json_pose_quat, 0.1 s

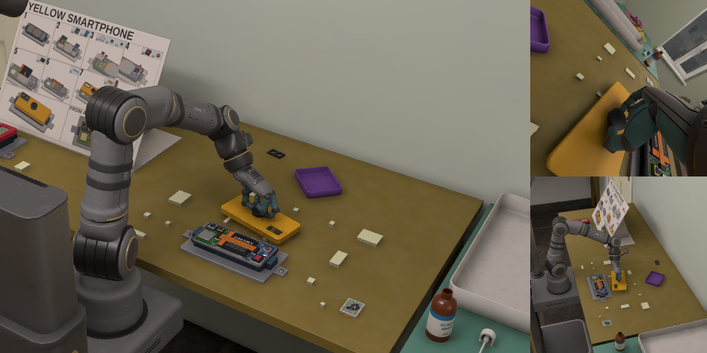R 394 -140 25, 0 0 -100, -17 -98 0, 17, tips 14 19 90, 14 59 91, 6 38 53. Base. Camera -823 -794 991, 75 40 -53, 50 -87 6
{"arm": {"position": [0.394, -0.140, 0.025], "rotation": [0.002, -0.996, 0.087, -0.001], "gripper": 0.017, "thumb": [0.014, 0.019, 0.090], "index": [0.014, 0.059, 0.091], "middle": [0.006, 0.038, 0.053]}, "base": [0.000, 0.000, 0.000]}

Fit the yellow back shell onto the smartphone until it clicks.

{"arm": {"position": [0.395, -0.140, 0.037], "gripper": 0.002, "thumb": [0.014, 0.021, 0.089], "index": [0.015, 0.052, 0.089], "middle": [0.006, 0.037, 0.054]}}
